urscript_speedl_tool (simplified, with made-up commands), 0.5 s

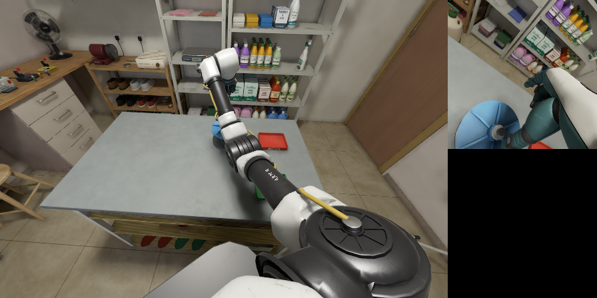R 4 382 677, 0 100 -1, 4 1 100, 68, tips 15 -10 124, 15 103 125, 6 44 75, -10 40 69, -22 38 61. Base. Head -33 45. Camera 1460, 1 73 69, 100 -2 0

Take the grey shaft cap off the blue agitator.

speedl(in_tool([-0.020, -0.023, 0.028, 0.00, 0.01, 0.51]), a=5)
rq_move(172)
set_thumb([0.000, 0.037, 0.001])
set_index([0.000, -0.037, 0.001])
set_middle([0.000, 0.000, 0.000])
set_ring([0.000, 0.000, 0.000])
set_little([0.000, 0.000, 0.000])
set_base([0.000, 0.000, 0.000])
set_head([0.00, 0.00])
